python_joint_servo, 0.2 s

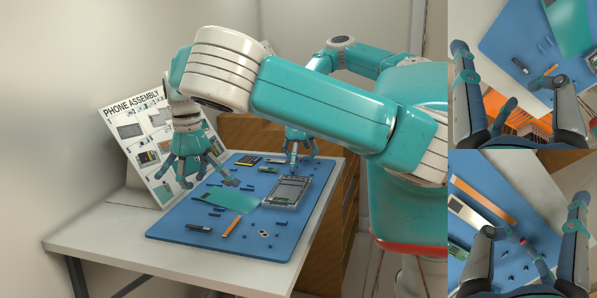R joints 89 69 -87 130 90 -77 -100, 358 -236 16, 0 -4 -100, -100 2 0, 14, tips 0 -14 111, 92 0 112, 0 14 111, -96 0 108. L joints 116 58 -104 98 -63 75 -37, 481 207 126, -1 0 -100, -2 -100 0, 26, tips 0 20 111, 94 0 110, 0 -20 111, -96 0 109. Torso joints 340. Base. Camera 83 892 480, 40 -85 -33, -91 -39 -9
right.servo_j([1.558, 1.207, -1.510, 2.275, 1.579, -1.347, -1.743])
right.gripper.move(0.014)
right.move_thumb(0.000, -0.014, 0.111)
right.move_index(0.092, 0.000, 0.112)
right.move_middle(0.000, 0.014, 0.111)
right.move_ring(-0.096, 0.000, 0.108)
left.servo_j([2.031, 1.020, -1.816, 1.706, -1.101, 1.312, -0.651])
left.gripper.move(0.026)
left.move_thumb(0.000, 0.020, 0.111)
left.move_index(0.094, 0.000, 0.110)
left.move_middle(0.000, -0.020, 0.111)
left.move_ring(-0.096, 0.000, 0.109)
torso.move(0.340)
base.move(0.000, 0.000, 0.000)

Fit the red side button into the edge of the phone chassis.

right.gripper.move(0.004)
right.move_thumb(0.000, -0.009, 0.111)
right.move_index(0.096, 0.000, 0.108)
right.move_middle(0.000, 0.009, 0.111)
right.move_ring(-0.097, 0.000, 0.108)
left.move_index(0.096, 0.000, 0.108)
left.move_ring(-0.095, 0.000, 0.109)
